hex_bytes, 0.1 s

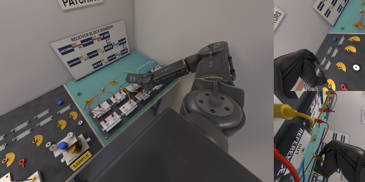R -39 514 498, -5 58 82, -100 0 -6, 1, tips 14 28 90, 16 46 91, 6 38 53, -9 36 47, -18 35 43. L -513 389 62, -15 99 -7, 45 1 -89, 12, tips 14 -22 90, 14 -57 92, 5 -36 62, -8 -34 55, -18 -33 49. Base. Head -42 53. Camera 1443, 0 80 60, 100 0 0

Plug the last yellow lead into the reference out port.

84080C83D8037E67FDFF0800800800800800800800800800800800800800800800800800800800800800D7F800800800800800800800800800800800800800800800800800800800800
